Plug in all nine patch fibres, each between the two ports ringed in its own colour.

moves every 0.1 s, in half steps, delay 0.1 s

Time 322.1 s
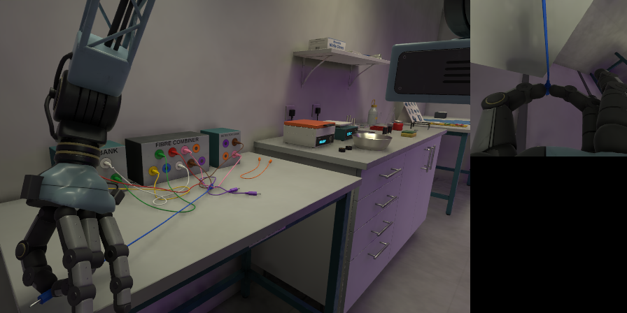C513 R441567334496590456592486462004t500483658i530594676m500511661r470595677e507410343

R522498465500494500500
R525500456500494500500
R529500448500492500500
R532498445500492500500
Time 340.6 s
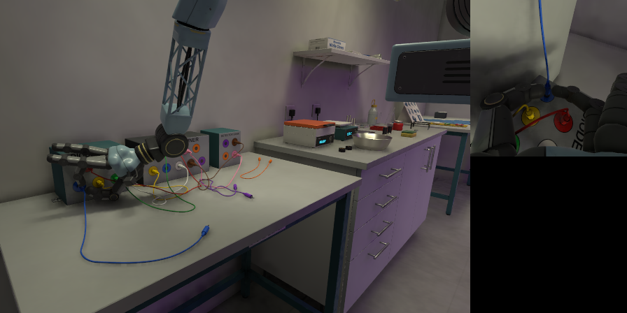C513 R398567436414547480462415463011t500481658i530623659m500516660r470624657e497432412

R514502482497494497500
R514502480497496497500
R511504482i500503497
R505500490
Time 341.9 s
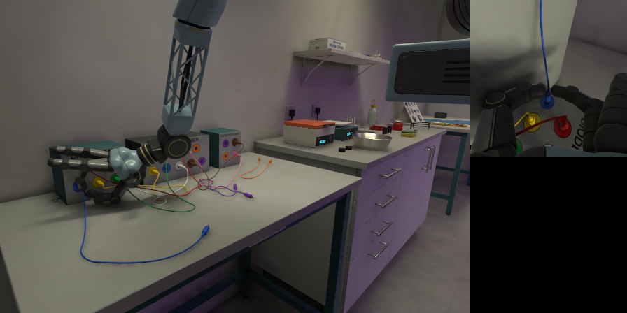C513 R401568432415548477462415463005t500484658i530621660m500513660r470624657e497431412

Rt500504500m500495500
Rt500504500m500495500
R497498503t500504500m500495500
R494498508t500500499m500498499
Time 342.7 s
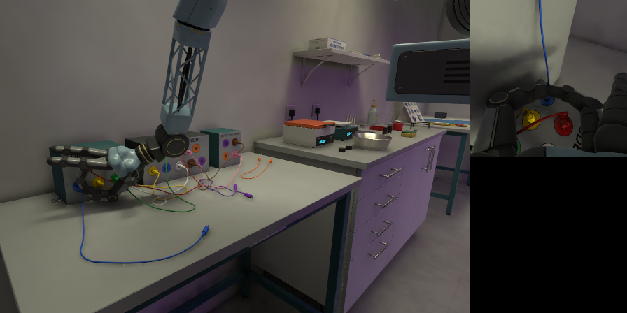C513 R399568435416548477462415463000t500489657i530621661m500506659r470621660e497432413

R491500508i500492506r500492506
Rt500519487i500493505r500492506
Ri500492505r500492505
Ri500492505r500492505
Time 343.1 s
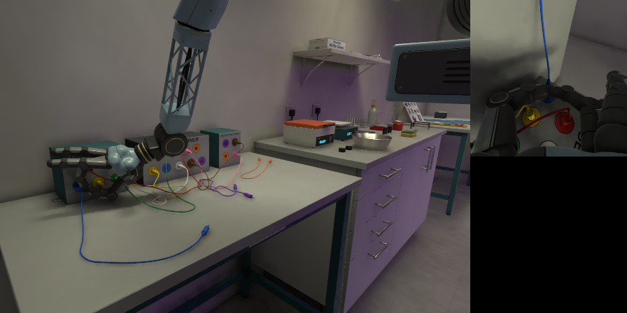C513 R398567437415548477462415463000t500490656i530611668m500506658r470613666e497433414

Rr500494504
R497502500500502500500t500515490i500501500m500474481r500497502
R499502498501502502500t500505496i500510493m500490492r500505497
R499502498501504502500t500494501i500517487m500507500r500509494
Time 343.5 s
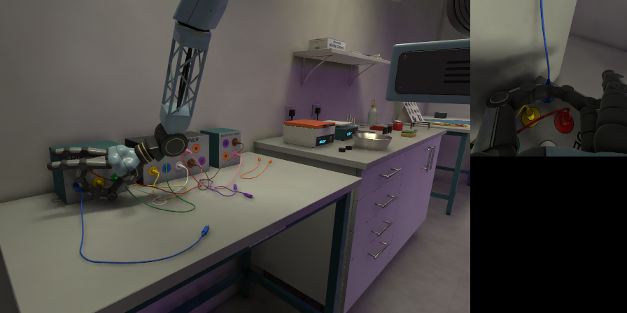C513 R398567437415548478462415463000t500490656i530606671m500506658r470612667e497433414

Rt500491502i500514489m500511502r500512491
R499500498500502500500t500491502i500513489r500509493
R500500497t500494502m500508503
R506500492
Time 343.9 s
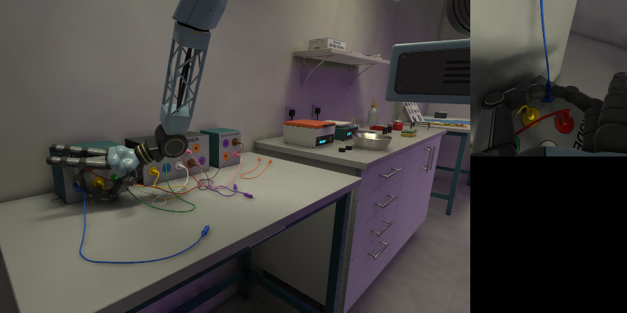C513 R398568436414547480462415463009t500482657i530620661m500515660r470623658e497433413

R515502484499496498500i500505496m500501500r500502498
R516502478497494497500
R516504478
R510502484t500501500
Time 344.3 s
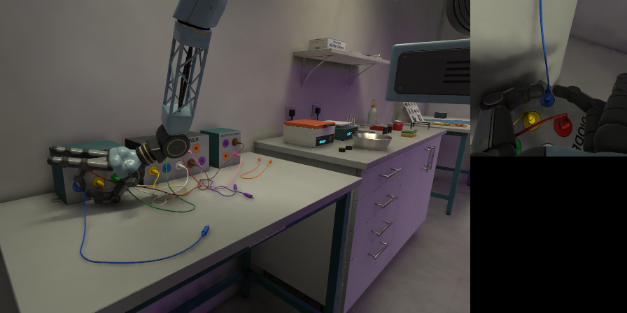C513 R400568433415548477462415463013t500480658i530624658m500517660r470623659e497432413

hold
hold
hold
Rt500502500m500498500r500502498
Rt500505500m500495500
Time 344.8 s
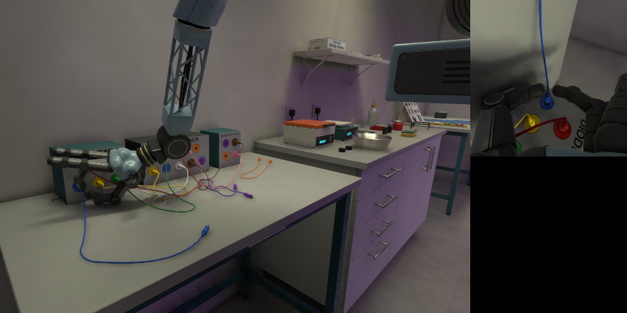C513 R401568431416548477462415463012t500481658i530625656m500517660r470623659e497431412

hold
Rt500504500m500495500
Rt500504500m500495500
Rt500504500m500495500
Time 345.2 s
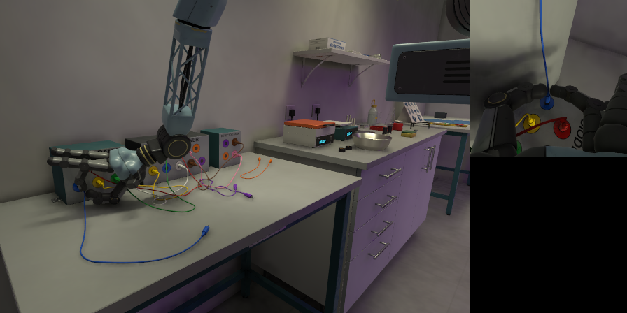C513 R401568431416548477462415463002t500486658i530625656m500512660r470622659e497431412

Rt500504500m500495500
Rt500504500m500495500
R498500501t500504500m500494500
R494500508t500505499m500494499
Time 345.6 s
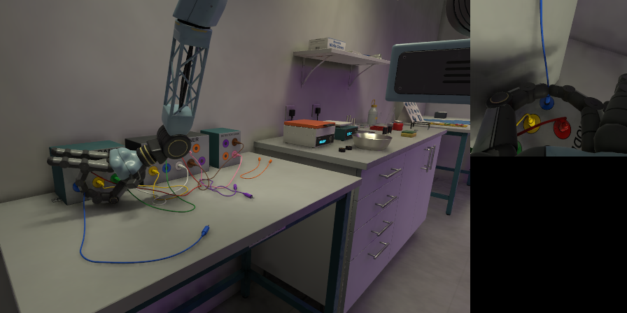C513 R401568431416548477462415463000t500488659i530625656m500508661r470622659e497431412

R488498516t500507496i500497502m500489493r500501499
R483496523t500515489i500494505m500476482r500498501
R478494527t500522483i500493506m500466471r500495504
R477494531t500522483i500492506m500465471r500492506
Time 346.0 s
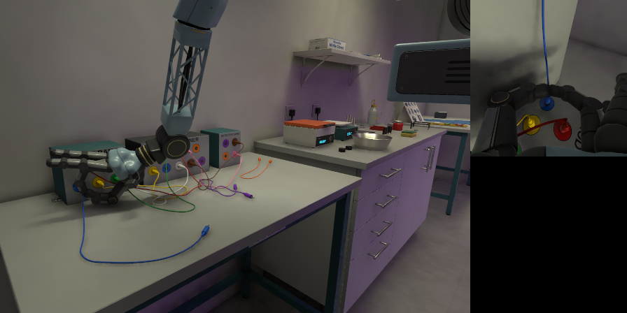C513 R401569431416549476462416463000t500489659i530622659m500508661r470621661e497432412

R476494537i500492506r500494505
Ri500492506m500466473r500496503
R479494534i500492505r500498501
R484496522t500520485i500492505m500468475
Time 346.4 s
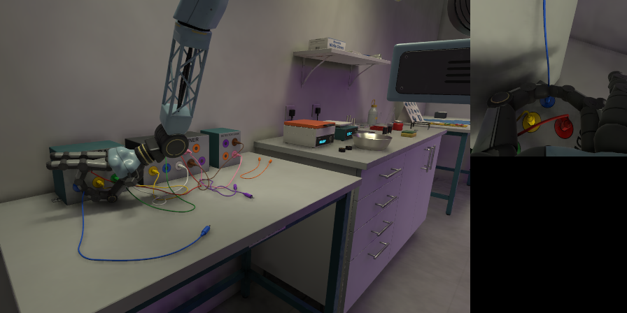C513 R399568434416549476462415463000t500490658i530612667m500507660r470610669e497433414

R484496522t500518487i500492505m500470478
R483496520t500516489i500492505m500473482r500498501
R488498513t500514491i500495503m500476484r500499500e498506494
R495500504t500504495i500506496m500489492r500506496e498502491
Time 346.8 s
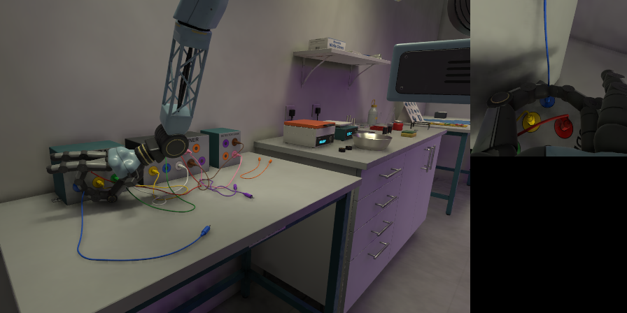C513 R399568434416549477462416463000t500490658i530603672m500507660r470607670e497433414

R500500500500498500500t500492499i500516489m500507498r500514490
R505496503t500487501i500516489m500514500r500515489
R514492509t500486501i500514490m500516501r500511491
R524486506t500490501i500509493r500506494
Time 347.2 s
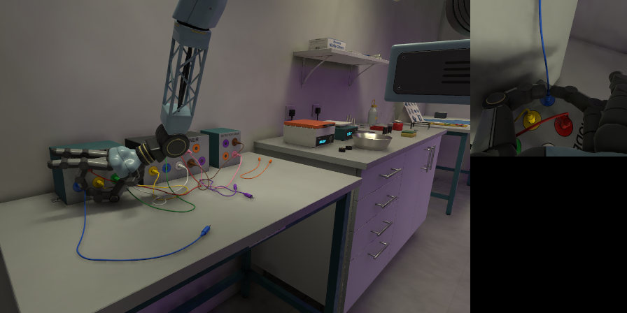C513 R400568435416548477462416463009t500482658i530616663m500515659r470620661e497432413

R536478498t500496500i500507495m500505501
R552466486m500501500
R571460472502502496500m500499500
R589456459506510492500
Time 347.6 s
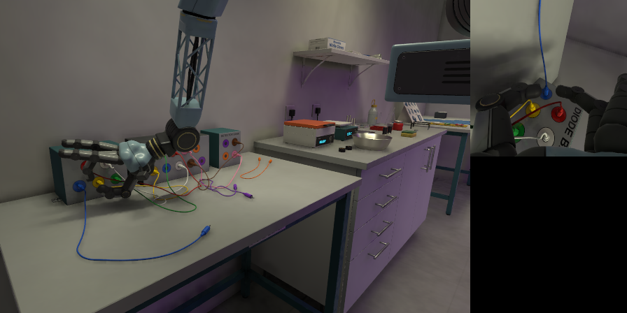C513 R407564433416548477462416462024t500476658i530624657m500523660r470624657e499426412

R598458451511520488500e518406423
R603464447514526482500e520408395
R598474448517530477500e523416384
R591484452517534474500e527424391
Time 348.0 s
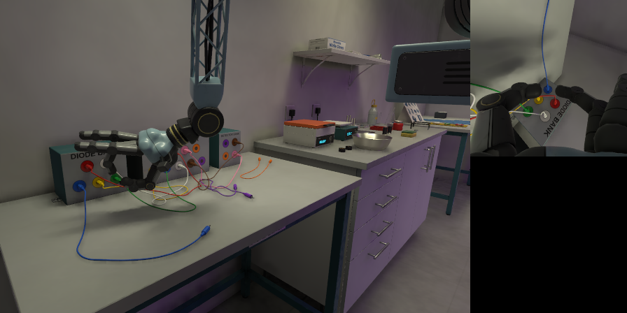C513 R429555423419558493448423463023t500476658i530625657m500522660r470624657e502407398

R584490456516536473500
R581496458513534472500
R576500460512532474500
R573506462510532472500
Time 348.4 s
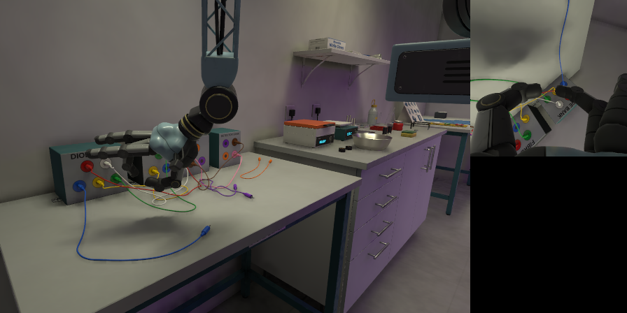C513 R445553416430570515430436469023t500476658i530625657m500522660r470624657e508394376

R569510463510532472500
R567512465507532472500
R566514466506534471500
R564520467505534469500
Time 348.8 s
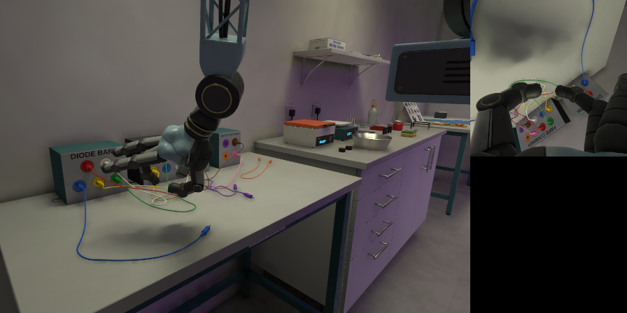C513 R462555408452581534412454486022t500476658i530625657m500522660r470624657e514391353

R562526467503536468500
R562532467501540465500
R559536467498542464500
R554544471497538466500e508576421
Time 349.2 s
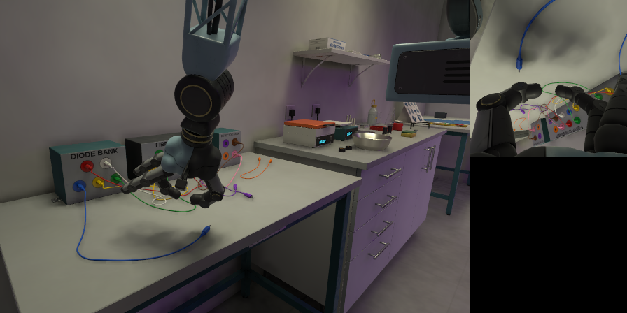C513 R474560403478588543404473506022t500476658i530625657m500522660r470624657e520398328

R544550477496532471500e491570457
R531550486497520481500e484556482
R517542493e486540493
R509530495500502497500e489524502
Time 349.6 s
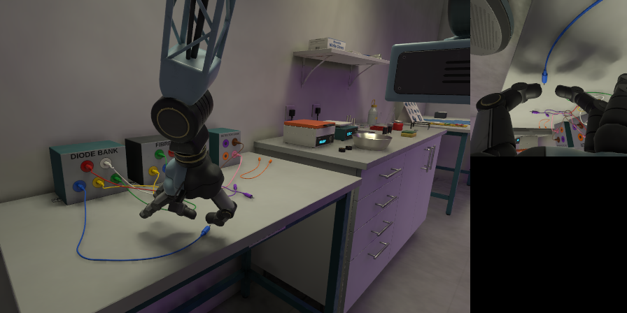C513 R485571398506591542404493529022t500476658i530625657m500522660r470624657e520411318

R504518499e493516501
R500508500e496506501
hold
hold
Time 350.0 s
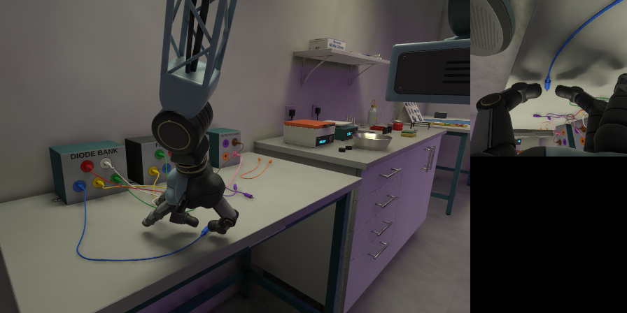C513 R485575398506590542405493529022t500476658i530625657m500522660r470624657e518415317

hold
R501506504500502500500
R501514507
R501518507
R500516503
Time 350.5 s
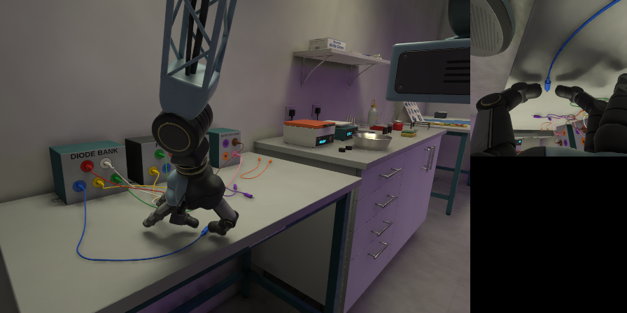C513 R485575398507590542405493530022t500476658i530625657m500522660r470624657e517416318

R501512502
R500508500
hold
R500504500
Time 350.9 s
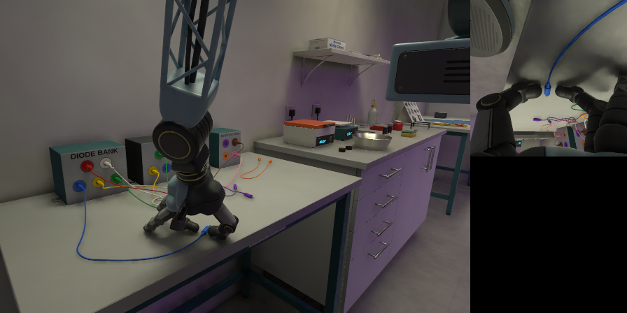C513 R485579399507590542405493530022t500476658i530625657m500522660r470624657e516418318

hold
hold
R500502500t500500501m500498500
R500500500500500503500t500504501m500495500
Rm500495500
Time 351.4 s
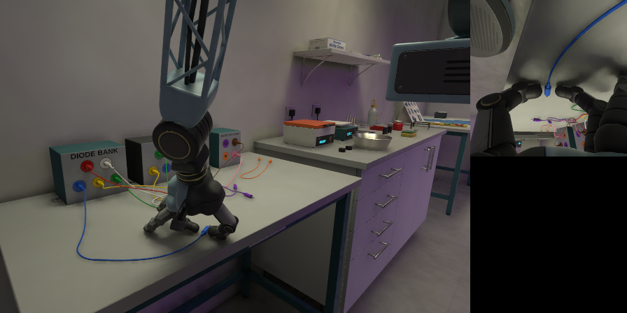C513 R485579399507590542405493530021t500476657i530625657m500521660r470624657e516418319

Rm500495500
Rt500504500m500495500
Rm500495500
Rt500503500m500495500
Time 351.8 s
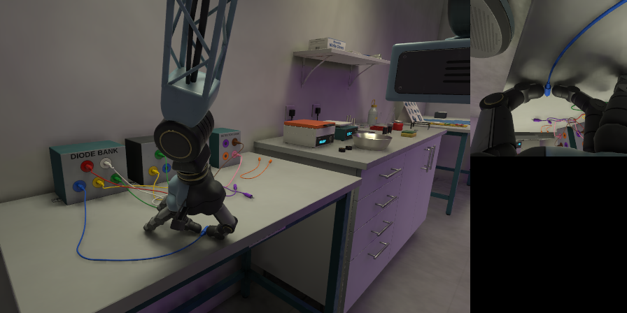C513 R485579399506591542405493530011t500481658i530625657m500515660r470624657e516418319

Rt500503500m500495500
Rt500504500m500495500
Rt500502499i500499501m500495497r500499501
Ri500498502r500498502
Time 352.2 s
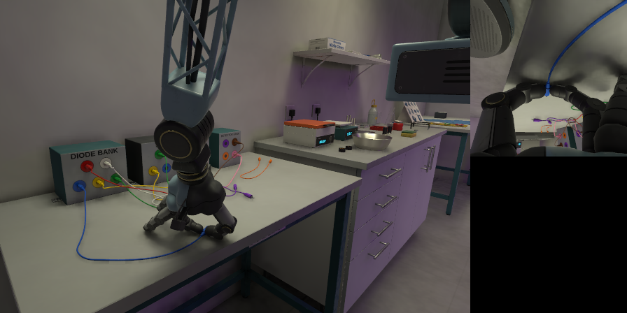C513 R485579399506591542405492530005t500483658i530625657m500512661r470624657e516418319

Rt500503498i500497502m500494496
Rt500504498i500497502m500494497r500497503
Ri500498502m500493497r500496504
Rt500505498i500495504r500495504
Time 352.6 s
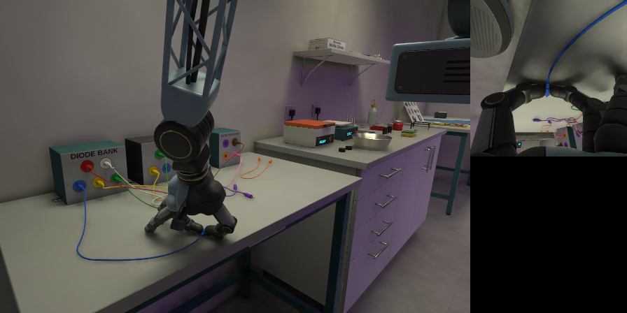C513 R485579399506591542405492530005t500483658i530622659m500511660r470622659e516418319

Ri500494505m500492496r500494505
Rt500506497i500497502m500491495
R501500502
R503498503m500489494r500497502
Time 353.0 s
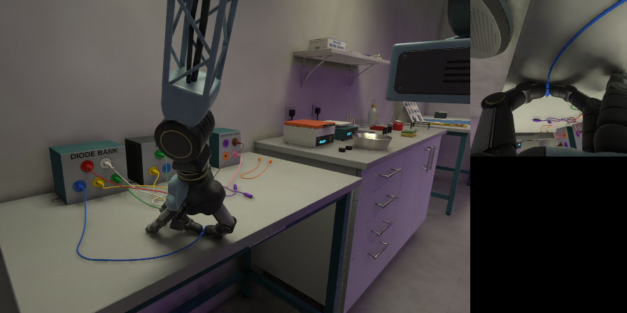C513 R485578399505591542405491530005t500483658i530618663m500511660r470616664e516417319

R499486508
R496474520t500508496i500501499m500488493
R486468542501494502500i500502498m500487493r500498501
R480468563502488509500i500502498m500486492r500496502
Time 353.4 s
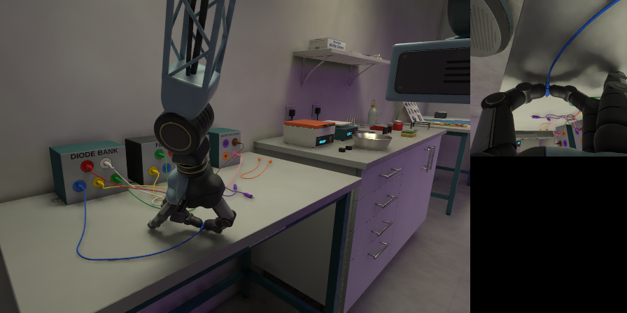C513 R485575401505591542405492529004t500483658i530614666m500511660r470614666e516415320

R476472579503480516500t500509495i500501499r500493504
R477478586503474521500i500501500m500485491r500493504
R478482584503470524500t500510494i500501500m500484490r500494504e470454620
R478486578503470524500r500495503e472466620
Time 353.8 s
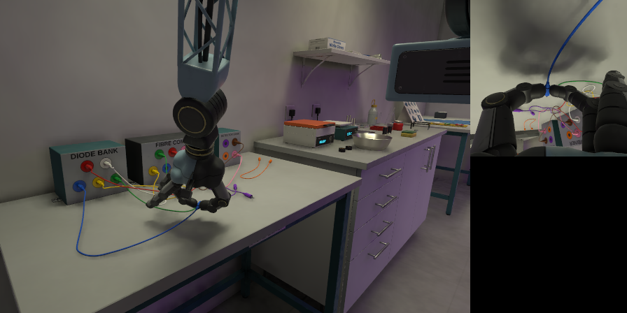C513 R480570415491589544403482517004t500483658i530611668m500511661r470608669e512406336

R477488574501468526500t500511494m500483490e474482613
R476488582498466528500i500501499m500482489r500500501e473498609
R474490589495462531500t500512493r500502499e471518603
R474492592494460532500i500503498m500481488e467540598
